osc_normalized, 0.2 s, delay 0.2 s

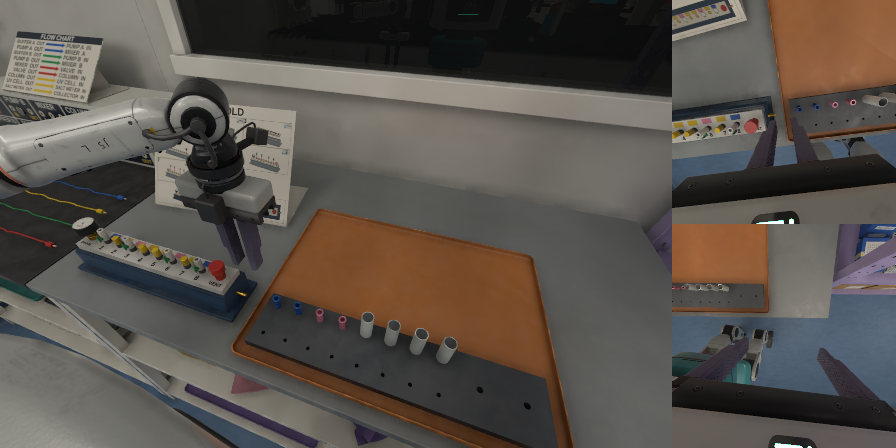R 307 -316 405, 0 0 -100, 0 -100 0, 128. L 371 329 151, 0 1 -100, 14 -99 -1, 26. Base. Head 27 42. Camera 145 38 534, 66 34 -67, 45 -89 0

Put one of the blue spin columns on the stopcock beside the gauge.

[0.000, 0.000, 0.000, 0.000, 0.000, 0.000, -1.00, 0.005, -0.027, -0.202, -0.003, -0.001, -0.006, 0.59, 0.000, 0.000, 0.000, 0.000, 0.000]
